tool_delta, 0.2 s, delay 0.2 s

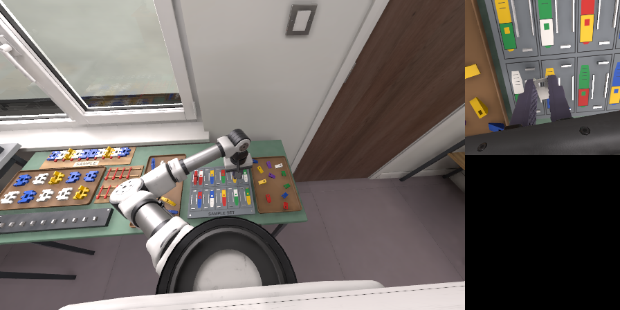R 22 655 383, 0 100 -4, -98 -1 -20, 16. Base. Camera 720, 0 79 61, 100 0 0

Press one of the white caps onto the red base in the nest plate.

R460603498500497508484 B500500500
